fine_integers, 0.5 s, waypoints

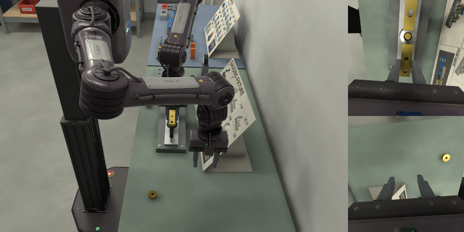R 413 -393 1043, 0 0 -100, -100 0 0, 50. L 304 -108 988, 0 7 -100, 100 0 0, 24. Base. Camera 308 -1025 1754, 0 77 -64, 100 2 3
41261,-39329,104295,-22187,22183,30,4959,30386,-10769,98849,-21849,-21913,-724,2355,0,0,0

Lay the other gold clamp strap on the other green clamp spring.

41251,-39334,104295,-22189,22183,24,4959,30399,-10776,97605,-21855,-21913,-717,0,-8,-2,0
